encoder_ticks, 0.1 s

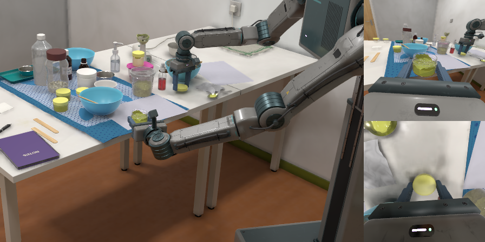R joints -3 51 89 51 -85 -121, 440 -587 26, 1 -1 -100, 87 49 0, 59. L joints 39 -15 30 87 -67 68, 696 -155 88, 19 -98 0, -98 -19 0, 58. Torso joints 781. Camera 969 1436 873, -23 -87 -44, -97 23 6
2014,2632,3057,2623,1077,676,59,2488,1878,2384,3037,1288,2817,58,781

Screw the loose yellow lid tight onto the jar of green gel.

2020,2637,3142,2607,1046,709,50,2488,1878,2384,3038,1288,2817,48,781
